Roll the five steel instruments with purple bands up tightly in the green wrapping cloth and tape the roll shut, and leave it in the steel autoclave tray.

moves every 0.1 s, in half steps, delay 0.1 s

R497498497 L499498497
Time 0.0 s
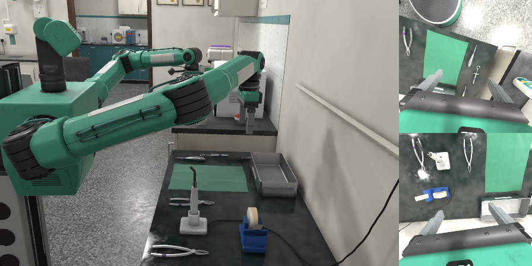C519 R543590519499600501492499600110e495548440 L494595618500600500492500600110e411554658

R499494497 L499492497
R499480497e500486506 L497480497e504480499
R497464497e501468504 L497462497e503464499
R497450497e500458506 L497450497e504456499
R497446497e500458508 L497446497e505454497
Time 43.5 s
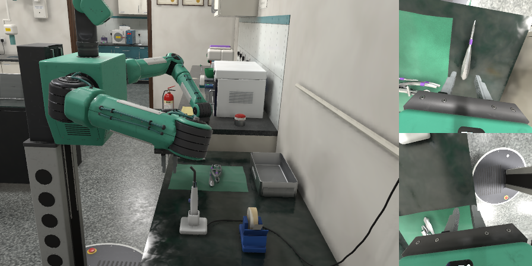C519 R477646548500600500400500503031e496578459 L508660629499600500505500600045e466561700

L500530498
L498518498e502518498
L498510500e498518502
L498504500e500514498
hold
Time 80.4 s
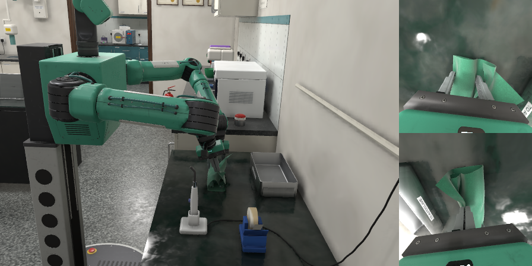C519 R525657576535591521407536502002e502570478 L525666603500600500600500497051e490564676

R486520499508496469500
R486516499502498480500
L500502500500498500500
hold
L500502500500498500504
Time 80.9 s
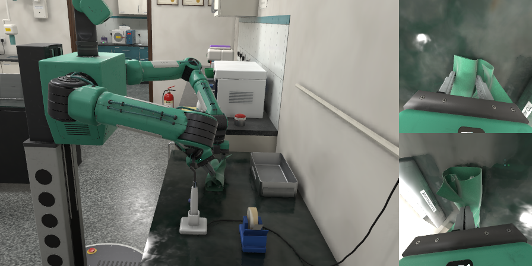C519 R521660576555579527418557503002e501578476 L525666603500600500600500497050e490564676

hold
hold
hold
L498498500500500500500
hold
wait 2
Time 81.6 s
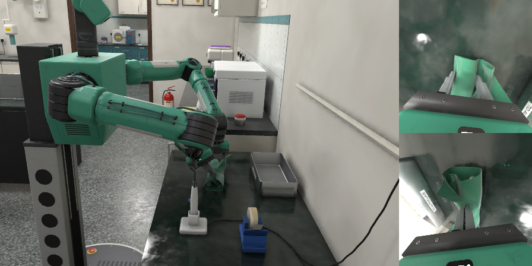C519 R521660576555579527418557503002e501578476 L525665603500600500600500496049e490564676

L498498500500500500500
hold
hold
hold
L500498498500500500510
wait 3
L500500502
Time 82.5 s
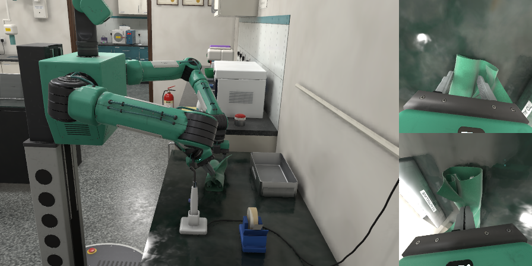C519 R521660576555579527418557502002e501578476 L525665603499600499600501496059e490564676

L500502520502498500500
L502504545
L501502569500498498500
L502494580500498498493
R496506497e500502500 L507472560e469482535
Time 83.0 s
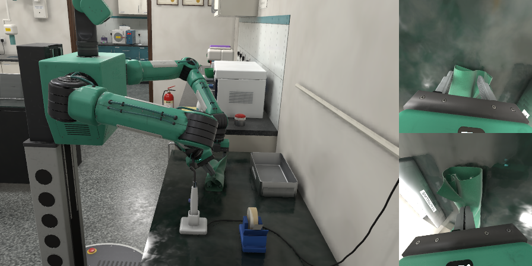C519 R521660576555579528418557502002e501578476 L525666612500600500600500497059e486564682

R494506497 L515452527500500500493e485472517
R494506497 L529438487e508472489
L542438459500500500493
L552454430484500501500
R500506498500500502500 L555474412465500502493
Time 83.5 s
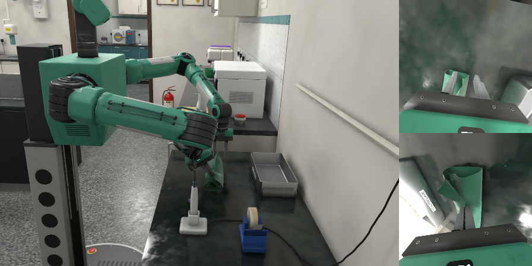C519 R520660576555579527418557502002e501579476 L532654616500600499600500497040e483558685

L542500406461500503500e525536472
Re500500502 L527518407465500502497e527542466
L509528428478500500500
L491532460
L473520483
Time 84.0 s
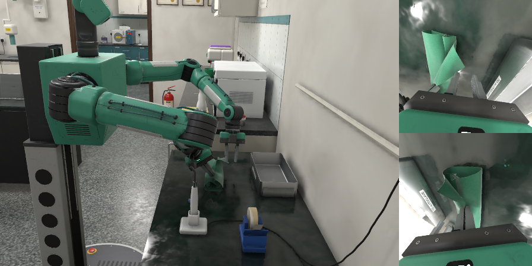C519 R520660576555579528418557502002e501578477 L541655594498596472600501497030e489565677

L458508496
L455500502
L457500500
L462502499e492496511
L467502500e495494507
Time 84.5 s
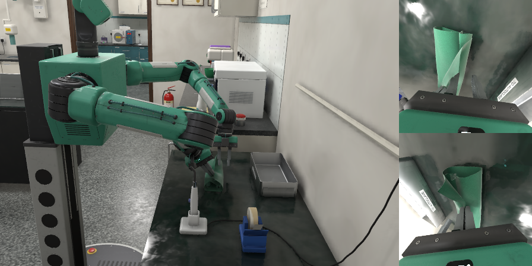C519 R520660576555579528418557502002e501578477 L532657593499596471600500497030e487566680

L480500498
hold
L498500500
hold
hold
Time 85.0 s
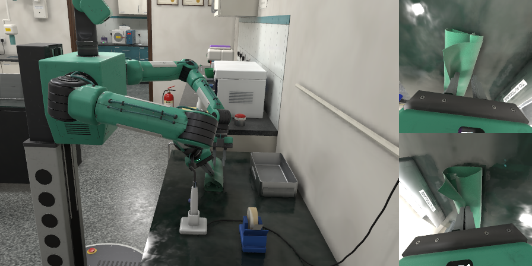C519 R520660576555579528418557502002e501578477 L528658593499596471600500497030e486565681

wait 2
L498500498
L498504498
L498506500
L498506500
L498504500
R498498498500500500500 L498498498
